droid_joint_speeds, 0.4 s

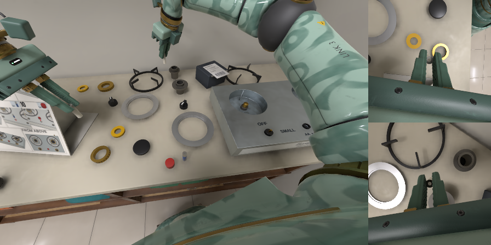R joints 116 23 -97 58 -105 85 -20, 711 -153 164, 34 21 -92, 50 -86 -1, 11. L joints 130 41 -108 93 -77 99 -102, 491 155 184, -21 -34 -91, -87 49 2, 11. Torso joints 239. Base. Camera 178 -28 404, 55 -23 -80, -38 -93 0

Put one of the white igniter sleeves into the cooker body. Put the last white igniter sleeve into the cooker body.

[0.00, 0.01, 0.00, 0.00, 0.00, 0.00, 0.00, 1.00, 0.00, -0.01, 0.00, 0.00, 0.00, 0.00, 0.01, 1.00, 0.000, 0.000, -0.003, -0.050]
